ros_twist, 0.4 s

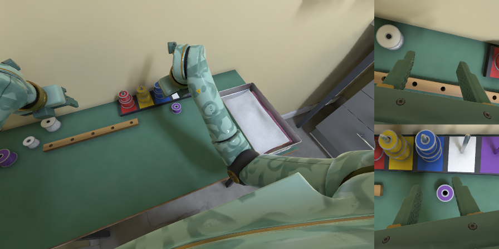R 544 -115 103, 49 13 -86, 26 -97 0, 45. L 584 228 119, 50 -1 -87, 0 -100 1, 63. Base. Head -20 57. Camera 146 -24 524, 51 -19 -84, -35 -94 0

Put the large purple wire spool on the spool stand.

right_twist: {linear: {x: -0.050, y: -0.020, z: -0.059}, angular: {x: 0.01, y: 0.01, z: -0.04}}
right_gripper: {position: 0.045}
left_twist: {linear: {x: 0.000, y: 0.000, z: 0.000}, angular: {x: 0.00, y: 0.00, z: 0.00}}
left_gripper: {position: 0.063}
cmd_vel: {linear: {x: 0.000, y: 0.000}, angular: {z: 0.000}}
head: {pan: 0.00, tilt: 0.00}
